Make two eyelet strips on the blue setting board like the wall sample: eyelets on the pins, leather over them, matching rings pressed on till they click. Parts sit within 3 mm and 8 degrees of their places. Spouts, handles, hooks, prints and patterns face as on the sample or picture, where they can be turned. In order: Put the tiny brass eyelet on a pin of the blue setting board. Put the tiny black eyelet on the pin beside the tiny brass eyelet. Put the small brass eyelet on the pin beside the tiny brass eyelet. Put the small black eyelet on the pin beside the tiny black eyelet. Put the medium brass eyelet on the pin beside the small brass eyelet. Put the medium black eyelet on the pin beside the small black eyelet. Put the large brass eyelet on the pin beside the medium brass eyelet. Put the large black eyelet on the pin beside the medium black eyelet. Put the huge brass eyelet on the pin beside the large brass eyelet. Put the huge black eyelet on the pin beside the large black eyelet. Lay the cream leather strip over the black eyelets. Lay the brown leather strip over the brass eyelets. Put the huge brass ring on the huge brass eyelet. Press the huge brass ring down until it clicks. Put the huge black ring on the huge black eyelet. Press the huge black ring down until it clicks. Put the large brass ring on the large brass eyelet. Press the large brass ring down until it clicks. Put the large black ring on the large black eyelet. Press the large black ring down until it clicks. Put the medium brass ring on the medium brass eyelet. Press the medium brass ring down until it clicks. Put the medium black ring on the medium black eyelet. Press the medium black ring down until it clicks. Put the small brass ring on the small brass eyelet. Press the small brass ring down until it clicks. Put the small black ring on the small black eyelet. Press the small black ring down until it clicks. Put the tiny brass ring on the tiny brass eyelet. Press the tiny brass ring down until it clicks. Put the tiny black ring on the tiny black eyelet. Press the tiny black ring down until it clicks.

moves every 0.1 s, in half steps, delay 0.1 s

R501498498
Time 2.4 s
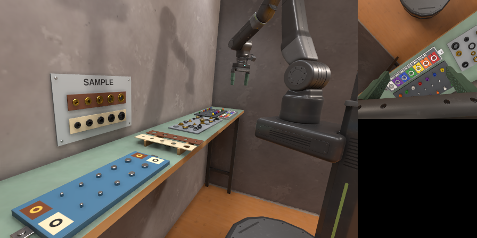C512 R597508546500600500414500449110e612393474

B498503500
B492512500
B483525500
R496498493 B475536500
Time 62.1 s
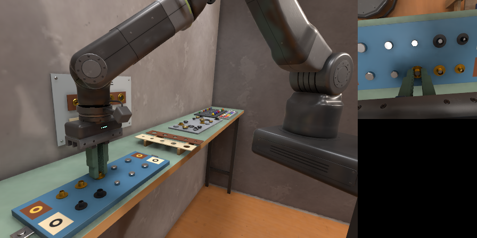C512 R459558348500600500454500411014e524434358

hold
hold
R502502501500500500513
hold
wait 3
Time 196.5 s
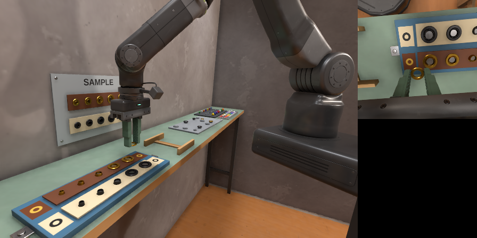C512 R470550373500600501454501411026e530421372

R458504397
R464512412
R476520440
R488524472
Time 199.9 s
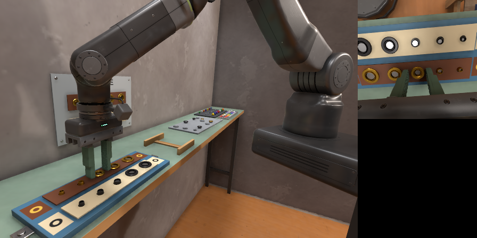C512 R459557348500600500454500411033e525433358

R500496500
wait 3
R502498501500500500485
hold
hold
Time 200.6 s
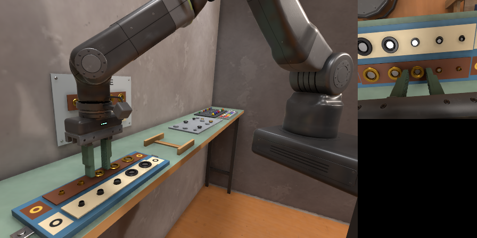C512 R459556348500600500454500411033e525433358

hold
hold
hold
R502502501
R502508499
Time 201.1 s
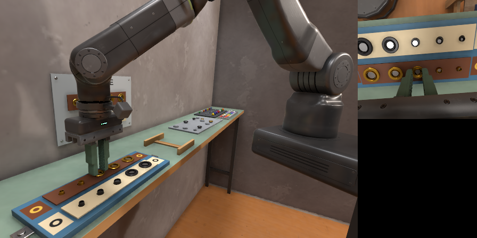C512 R459556348500600500454500411018e525433358

R502512499
R502516499
R501524502
R501530502
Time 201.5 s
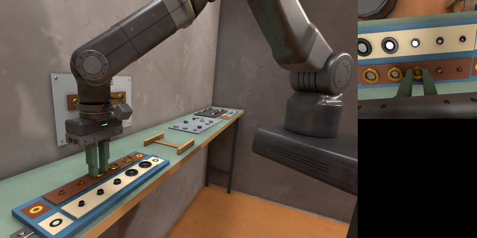C512 R459557348500600500454500411018e525433358

R501532502
hold
R501528502
R501520502
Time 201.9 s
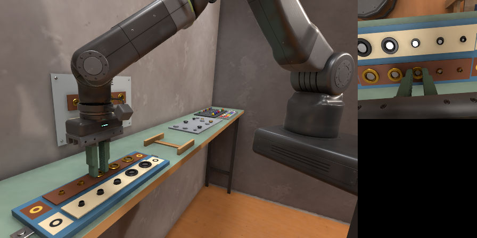C512 R459557348500600500454500411018e524434358

R501512502
R500506500
R500502500
hold
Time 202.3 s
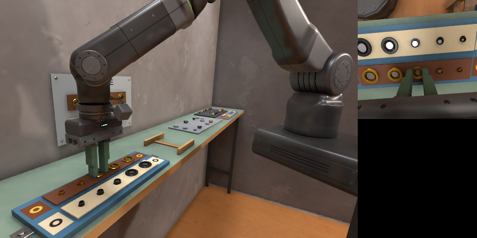C512 R459557348500600500454500411018e525434358

hold
R503488503500500500518
R505472509
R514464538
R527466569
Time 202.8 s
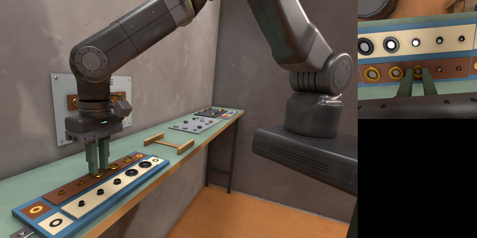C512 R459554348500600500454500411026e526432359

R539478597
R545490612
R547498620
R547498620
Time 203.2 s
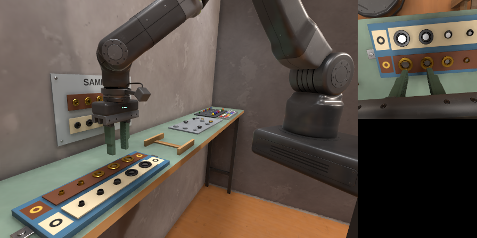C512 R466550367500600500454500411036e529423369

R547500620
R547500620
R547500620
R547498620
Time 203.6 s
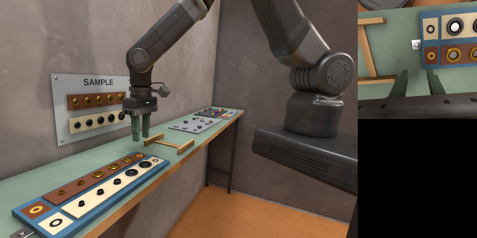C512 R476550393500600500454500411036e531417383

R549498619
R549498619
R546498618
R546500618
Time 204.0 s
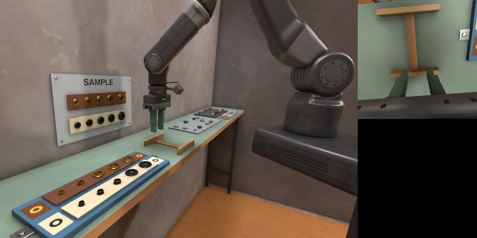C512 R486549418500600500454500411036e534414399

R546500618
R547498620
R547498620
R548498618
